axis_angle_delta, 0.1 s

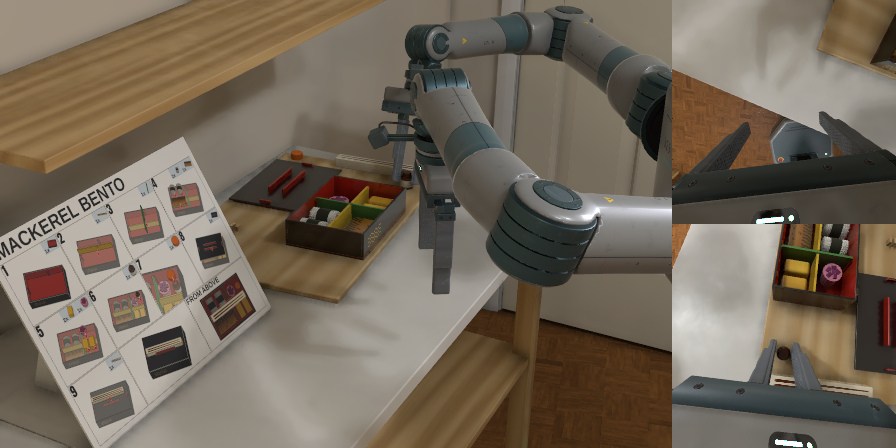R 489 -427 37, 19 37 -91, 89 -45 0, 29. L 516 83 124, 0 0 -100, 0 -100 0, 128. Base. Camera 755 1481 880, -6 -90 -44, -100 7 0

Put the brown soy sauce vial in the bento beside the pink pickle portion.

right position: 0.0 0.0 0.0; gripper: 2.0
left position: 0.0 0.0 0.0; rotation: -0.77 -0.63 0.07 0.1
base: 0.0 0.0 0.0
